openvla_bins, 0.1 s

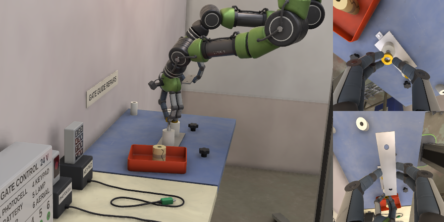R 82 -120 2023, -2 96 27, 98 7 -18, 25, tips 0 -20 144, 12 21 146, -12 21 145. L 10 17 1857, -2 97 24, -54 -21 81, 17, tips 0 16 144, 12 -18 146, -12 -17 146. Base. Camera 633, 4 -96 -27

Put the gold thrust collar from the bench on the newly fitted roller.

128 128 128 128 128 128 20 128 128 128 128 128 128 128 128 128 127 132 129 128 128 128 3 128 128 128 128 128 128 128 128 128 128 128 128
